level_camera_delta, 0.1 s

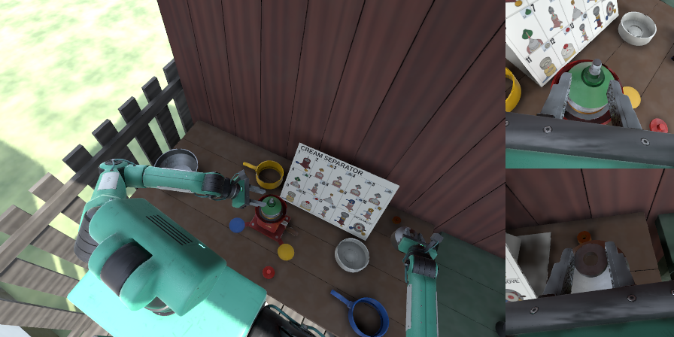R 595 1065 360, 36 58 73, 90 0 -44, 37. L 18 984 480, 82 57 3, 2 1 -100, 43. Base. Camera 1227, -2 85 53, 100 2 0

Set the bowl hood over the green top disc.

R473451507501492500464 L500498532500496500500 B500500500
